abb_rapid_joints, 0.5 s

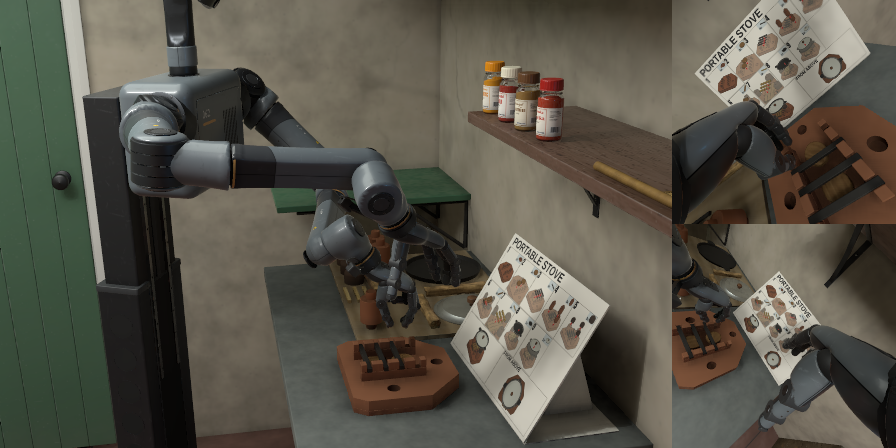R joints 59 76 -60 91 110 -52 -35, 631 -293 315, 0 0 -100, 58 81 0, 96, tips 17 -13 122, 29 106 123, 6 107 125, -18 107 121. L joints 47 13 -77 82 12 -89 105, 540 -57 129, 1 2 -100, -92 -39 -1, 14, tips 17 -31 124, 25 -62 125, 6 -62 125, -13 -40 67. Torso joints 816. Base. Camera 889 -1569 845, -29 91 -31, 96 29 -3
T_ROB_R: MoveAbsJ [58.9,75.6,-60.4,90.8,109.9,-52.3,-34.9], vmax, fine, tool0;
T_ROB_R: g_MoveTo 96.0;
T_ROB_R: Set_thumb [16.9,-12.8,121.9];
T_ROB_R: Set_index [29.1,106.0,123.5];
T_ROB_R: Set_middle [5.6,107.1,124.6];
T_ROB_R: Set_ring [-18.0,106.9,121.0];
T_ROB_L: MoveAbsJ [46.7,13.4,-77.4,82.4,11.6,-89.2,105.2], vmax, fine, tool0;
T_ROB_L: g_MoveTo 14.4;
T_ROB_L: Set_thumb [16.9,-31.2,123.6];
T_ROB_L: Set_index [24.9,-62.0,124.5];
T_ROB_L: Set_middle [5.6,-62.3,124.7];
T_ROB_L: Set_ring [-13.1,-40.4,66.6];
Set_torso [815.8];
Set_base [0.0,0.0,0.0];

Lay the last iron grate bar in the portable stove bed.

T_ROB_R: MoveAbsJ [58.9,75.6,-60.5,90.8,109.8,-52.2,-34.9], vmax, fine, tool0;
T_ROB_R: Set_thumb [16.8,-12.7,121.9];
T_ROB_R: Set_index [29.1,105.9,123.5];
T_ROB_R: Set_middle [5.6,107.0,124.6];
T_ROB_R: Set_ring [-18.0,106.8,121.1];
T_ROB_L: MoveAbsJ [37.9,35.2,-74.9,106.3,8.9,-90.5,103.9], vmax, fine, tool0;
T_ROB_L: g_MoveTo 14.9;
T_ROB_L: Set_thumb [17.0,-31.3,123.6];
T_ROB_L: Set_index [24.5,-61.5,124.6];
T_ROB_L: Set_middle [5.6,-62.8,124.7];
T_ROB_L: Set_ring [-13.1,-40.4,66.7];
